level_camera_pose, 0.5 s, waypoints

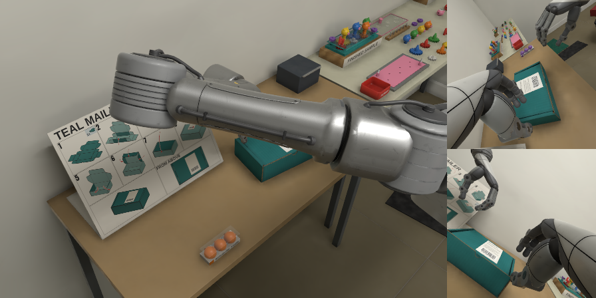R 321 775 892, -42 77 49, -50 -64 58, 39, tips 14 23 134, 25 79 135, 6 78 136, -12 80 131. L 76 748 870, -1 100 -1, -64 -1 -77, 40, tips 14 -23 134, 24 -79 135, 7 -79 136, -11 -79 131. Base. Camera 916, 0 68 73, 100 0 0
R580694473458577549450436558039t500500500i500500500m500500500r500500500 L519687467499600499436499423040t500500500i500500500m500500500r500500500 B500500500

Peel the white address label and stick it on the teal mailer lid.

done
